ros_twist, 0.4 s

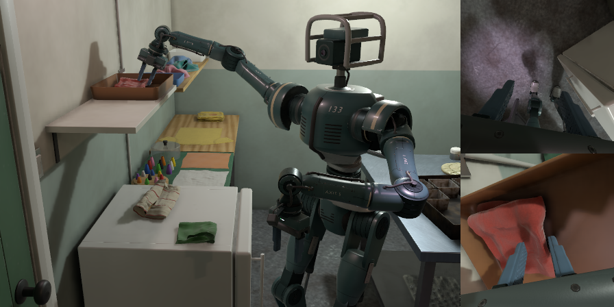R 385 -728 465, 30 -29 -91, -65 63 -42, 33. L 483 215 123, 0 0 -100, 3 -100 0, 67. Base. Camera 1286 964 773, -59 -74 -32, -78 63 0

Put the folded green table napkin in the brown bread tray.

right_twist: {linear: {x: -0.010, y: 0.010, z: 0.007}, angular: {x: 0.00, y: 0.02, z: 0.00}}
right_gripper: {position: 0.046}
left_twist: {linear: {x: 0.000, y: 0.000, z: 0.000}, angular: {x: 0.00, y: 0.00, z: 0.00}}
left_gripper: {position: 0.067}
cmd_vel: {linear: {x: 0.000, y: 0.000}, angular: {z: 0.000}}
